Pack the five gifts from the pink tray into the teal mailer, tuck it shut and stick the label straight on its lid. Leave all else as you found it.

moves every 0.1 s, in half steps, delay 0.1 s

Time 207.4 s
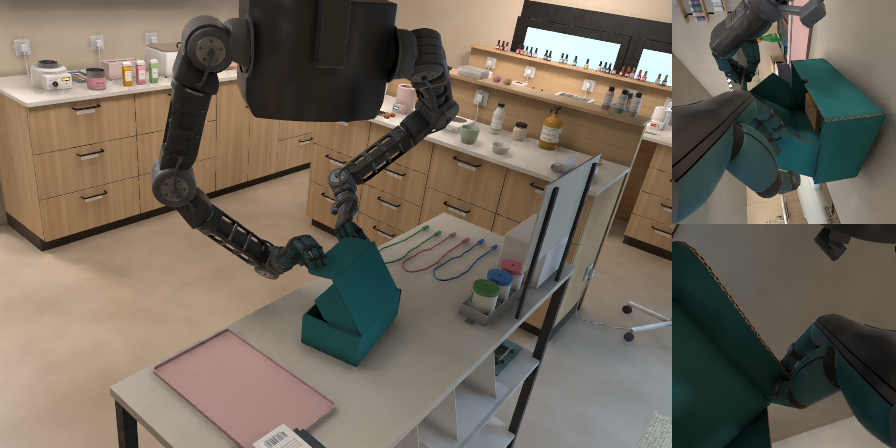C527 R510680547559503419503400498000t517540624i521553625m503551624r488548621e420642562 L540690590567555450555508583039t515475624i523410626m504431625r488431621e588607661

R497500496 L553480465517492532500i499510499e592466457
L551480462517494532500i500500501e590464449
L551482462517494532500i500497501
L549482461518492533500
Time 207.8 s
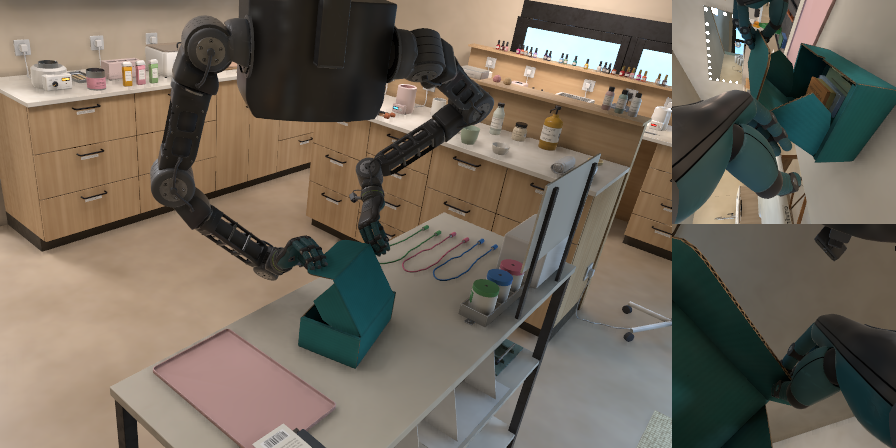C527 R510680546559503419503400499000t516540624i521553625m503552625r488550622e419642561 L552687585553576462549509587029t515476624i521433625m504431625r488431621e609598652

L540486456518492533500
L529490447516494534500
L504500431515494531500
L483508415516494529500
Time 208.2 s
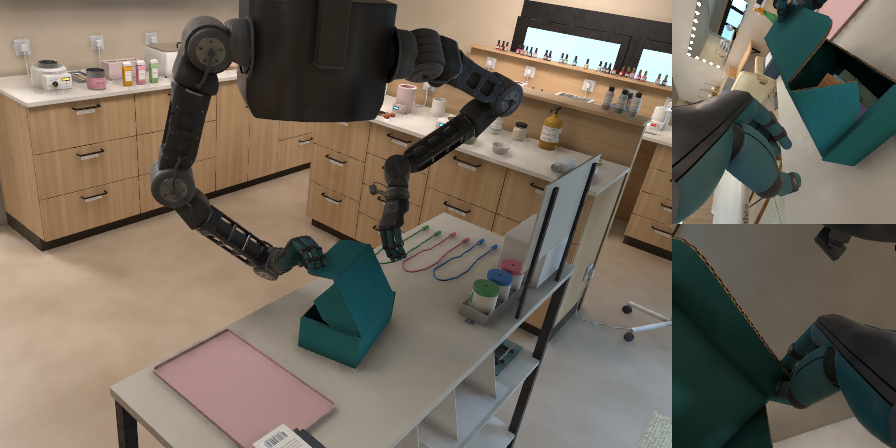C527 R510680546559503419503400499000t516540624i521553625m503552625r488550622e419642561 L560685576534591476542509590030t515476624i521431626m504431625r488431621e623589641

L464512403517494532500
Rt501531484i498483492 L458516397517492532500
L455518395517492532500
L454518397517494532500
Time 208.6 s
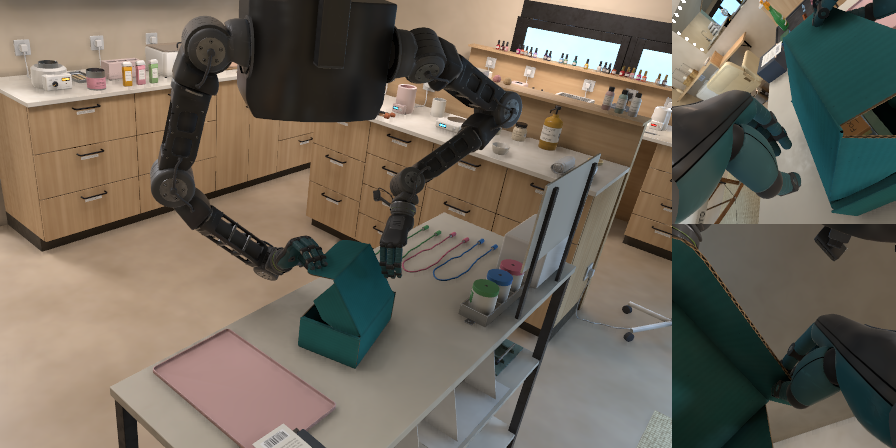C527 R510680546559503419503400499000t516540624i522553625m503552625r488550622e419642561 L553687556513598488536506593030t515476624i521431626m504431625r488431621e620600636

L457516396515494531500
L457518403515494531500
L461520442511496522500
R500502500t500524489i497487494m501495497r501495497 L468520480
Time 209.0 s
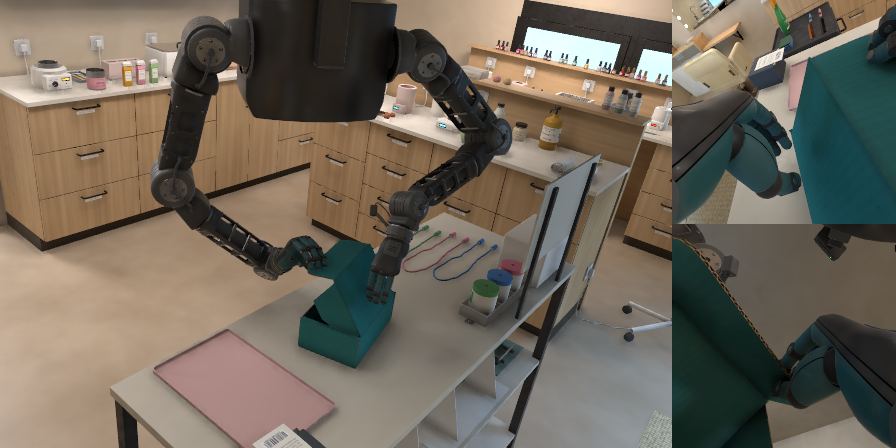C527 R510680546559503419503400499000t516540624i523553625m503552625r488550622e419642561 L542691535491600500532503595030t515476624i521431626m504431625r488431621e615616621

R499512502t500508497i499496498m500498499r500498499 L480516503
R500520500t500499500i501501500m500501500r500501500
R500524500t500497500i502503500m500503500r500503500 L501502503
R498524499t500499500i501500500m500501500r500502500 L498502504
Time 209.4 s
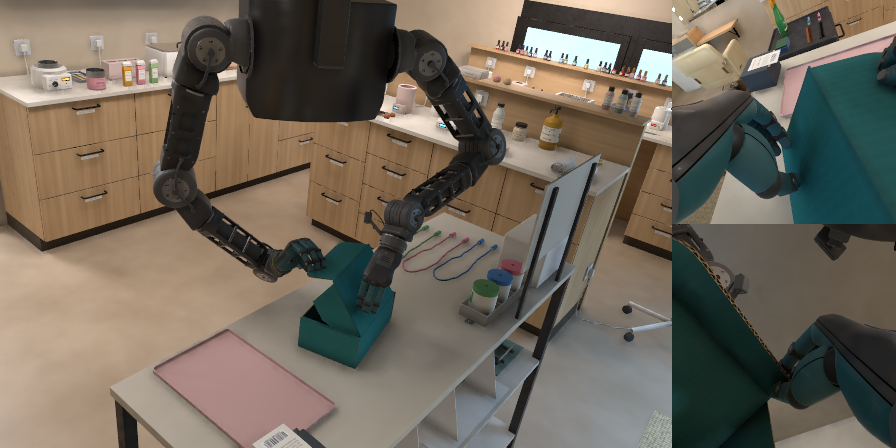C527 R510682546559503419503400499000t516539624i522555625m503552625r488550621e421642562 L538694532487599502531502595030t515476624i521431626m504431625r488431621e612621619

R498524499501498503500t500498500i500500499m500502500r500503500
R499524497504494505500t500494500i500504499m500507500r500510500
R499522497507490508500t499487500i499511499m500512500r500515500
R499520497507486513500t499493500i498505499m500507500r500509500 Lt501500501
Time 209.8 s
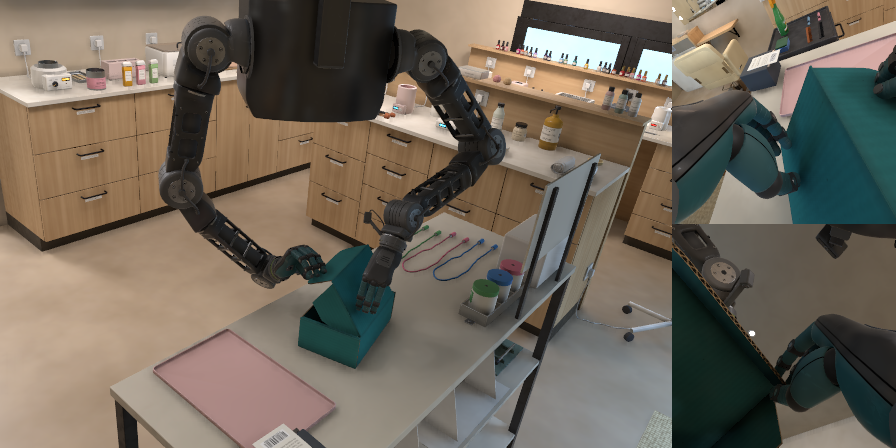C527 R510687546561505421504400498008t516535624i523560626m503556625r488555621e424643562 L537694532487599502531502595029t515476624i521431626m504431625r488431621e611621619

R499516497507484513500t499491500i497509499m500510501r500510500
R497516496508484514500r500507500
R497518496512482516500t500494500i498507499m501509500r500508500 L497502501
R496518495514480517500t500495500i499506499m501508500r500506500 L497504501499500497500
